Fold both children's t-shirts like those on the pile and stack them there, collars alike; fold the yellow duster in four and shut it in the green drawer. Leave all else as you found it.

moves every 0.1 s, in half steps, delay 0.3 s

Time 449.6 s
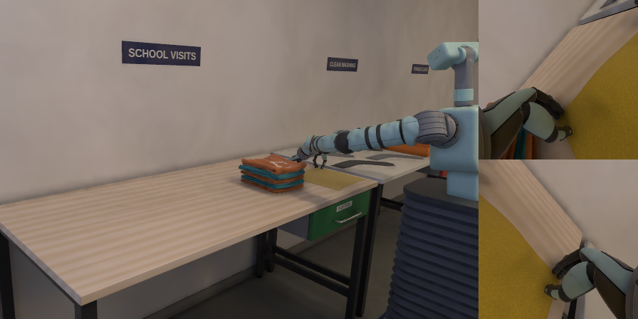C513 R613628775497600503426496567020t513524604i518557606m504557605e701566738 L572628728497600503574504433021t512477605i518443605m504443606e609569641

R502506498t500501500i500496500m500497500 Lt501497500i500502500m500504500
Rt500503501i500494500m500495500 L502506498t501494500i500504500m500506500
R504504496i500494500m500495500 L502506496t501495500i500504500
Rt500503501i500494500m500495500 L502506496t501494499i500504500m500506499
R504506498t500505500i500494500m500495500e502498502 L502506496t501494499i500504500m500506499
R504506498t500505500i500494500m500495500e502496502 L502506496t501495500i500504500m500505500
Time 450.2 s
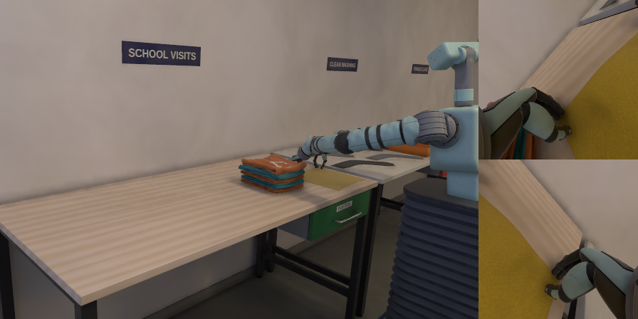C513 R613628775497600503426496567015t513525604i518553606m504553605e701566738 L573628728497600503574504433016t512475605i518446605m504447606e609569641

R504506498t500506500i500493500m500495500 L502506496i500505500m500505500
R504506498t500506500i500493499m500494500 L502504496t500497500i500505500m500505500
R504506498t500506499i500493498m500494499 L502506496t500496500i500505500m500505500
R504506496t500507500i500493498m500494500 L502506498t500496500i500505500m500505500
Rt500507500m500494500 L502504496i500506499m500505500e500496502
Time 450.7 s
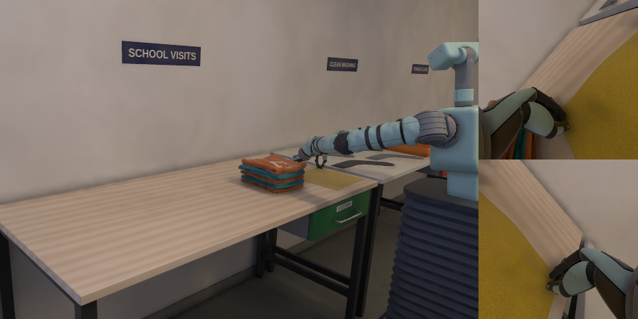C513 R614628774497600503426496567002t513531605i518546606m504546606e702565740 L573628727497600503574505433003t513469604i518452605m504455605e608569639

Rt501507499 Lt500495500i500506499e500496502
R504506500t501510497i499493497m500496498 L500506498t500501500i500505499
Rt502518494i498489495m500494497 Lt500496499i500502499m500502499
Rt502522492i497486494m501493496 Lt501489496i499507497m500504498
R502506500 Lt502483494i499510496m501506497
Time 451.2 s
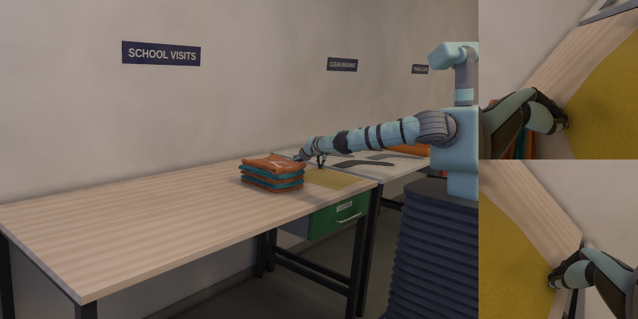C513 R614628773497600503426496567000t512535606i519542605m504539606e703565740 L574628727496600503574505433000t513466605i518457606m503461606e608568639

Ri496488494 Lt502482493i498511495m501506497
R502494498t502519492 L502494498
R506474496 L504472494498500500500
R510452492502500502500 L508452490500500502500i502513495
R518442484506500506500 L516444482506500506500
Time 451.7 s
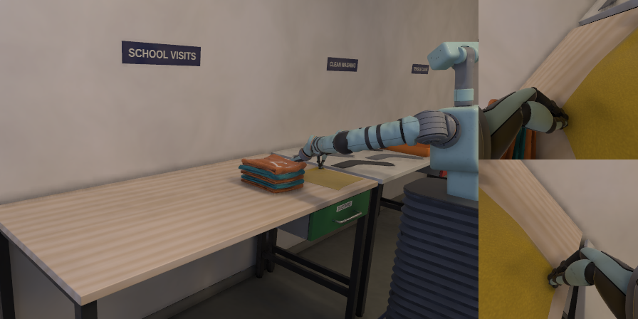C513 R615628774497600503426496567000t513538605i519541605m506537605e703565740 L574628727497600503574505433000t513463604i518458605m504463605e608568639

R524444476508500508500 L524444476508500508500
R529450473508500508500 L529450475508500508500t501495498i503507498m499499499
R524464478506500506500t499498500i498500500m498504500 L524464478506500506500m499497499
R512484490 L512484488t501494498
R504496498m498504500 Lt501493497i501507497m500498500
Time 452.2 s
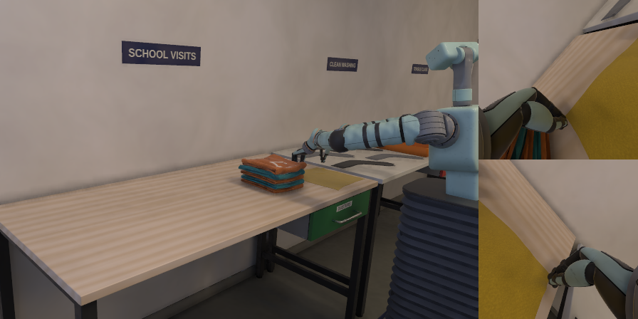C513 R618616770492599508426489566000t513539605i520541605m506538605e714559749 L578616724492599507574511433000t512463604i514456606m504464605e600564629

R502498498t500499499 Lt500498499i500504499m500498501
Rt500500499 L502496498t500499499i500503499m500498501
Lt500499499i500504499
Rt500501499i500497499m499503501
Rt500502499
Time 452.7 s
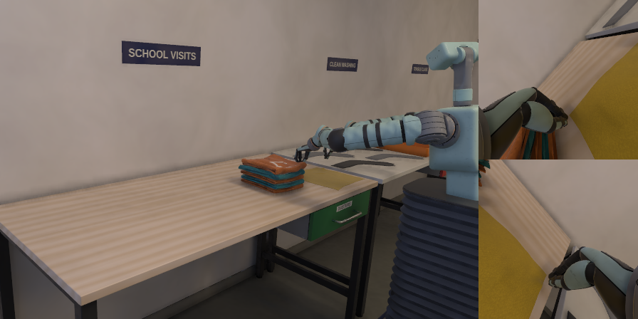C513 R621613769490599510426486566000t513537604i518544606m504539604e716558750 L579613722490599509574513434000t513463604i518456606m504461604e600564627

Ri500497499
R500498498i500497499 L502500500i499503499
R494506502498500498500t500497500i500502500m499506502 L498506506498500498500t499503500i500498500m499494502
R488514506494500496500t500486501i501513502m498515503 L494512510496500494500t499513501i501489501m499487502
R484516508494500494500t500479500i501518501m499519502 L492514512494500492500t499520501i501481501m499476503
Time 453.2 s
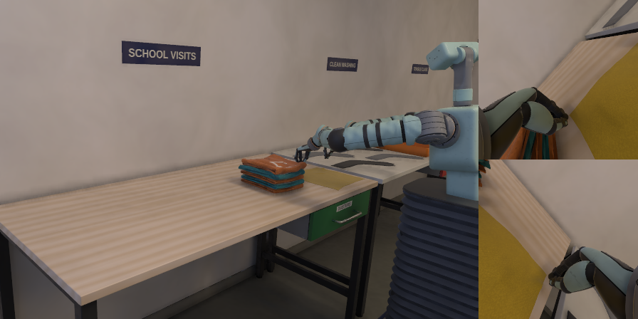C513 R621613768490599509426486566000t512538604i519543606m503540604e716558750 L580613722490599509574513434000t513463603i519457606m504461604e600564627

R482516506494500494500t500481500i500517499m500516500 L492514514494500494500t500518501i500482501m500483500
R484516506494500494500m501511499 L492516514494500494500t500511500i499486499m501489499
R486516506494500494500t500495500i499505499 L494516514496500494500i499494498
R490518506496500496500m501502500 L494516510496500496500
R494518504i499500500 L494520506
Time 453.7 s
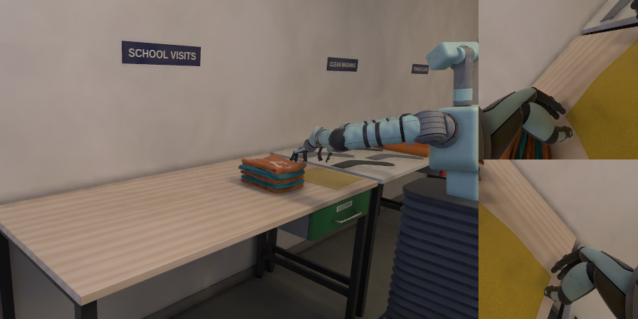C513 R616618770495600504426494567028t512519604i519560606m502559606e710559747 L577617725496600504574506433029t512482605i519441607m503440606e602564632

R496520504500502500500t501501501 L496522504t501500500i499501499
R496522504498500498500 L498522502500500500500
R498518502 L498518500
R502514498 L500514498
R504514496 L502512498500500500500
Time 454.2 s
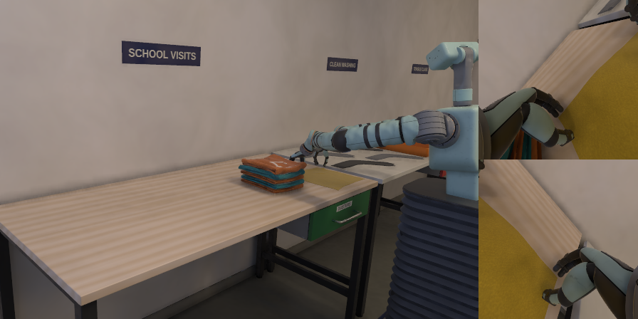C513 R613625772499600500426499567034t513516605i518563606m503562606e702563740 L575624728499600501574501433033t513484604i518438605m504438605e607567639

R504512498 L502512498
R504506498 L502506498
hold
R502504498t500500499 L502502498
Ri500499500m501500500
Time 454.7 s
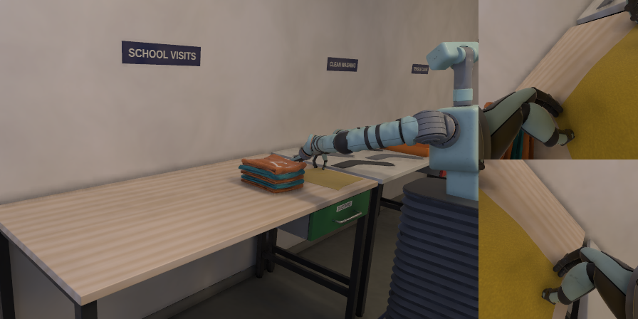C513 R613628772499600500426499567033t513517605i518563605m503562605e701565738 L575628728499600501574501433033t513484604i517438605m504438605e609568641

Rt500501500i500497500m501498500 Lt500499500i500501500m500502500
Rt500505499i500497499 Lt500496500i500502500
R504504496t500512498i500493498m500497499 L504500496t500490498i500506499m500503499
R506504494t501517496i499490498m500495499 Lt501483496i500510498m500505498
R506502494 L504500496500500500500m500505499
R506500496t501510498i500494499m500496500 Lt501489498i500507499m500505500
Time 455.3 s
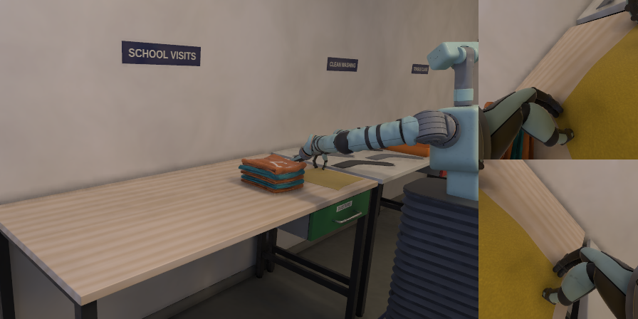C513 R613628772499600500426499567030t513518604i518560605m504561605e701565738 L575628728499600501574501433030t513482604i517440605m504439605e609568641

R508500496t500506499i500495499m500496500 L504498496i500504499m500504500
R508500494i500496499 L506498494t500496500i500504500m500504500e498494502
R506500494t500504499i500496499m500497500 L506498494t500496499i500504499m500504500
R506500494t500504499i500496500m500496500 L504498494t500496499i500504499
R506500494t500505499 Lt500495499i500505499m500504500
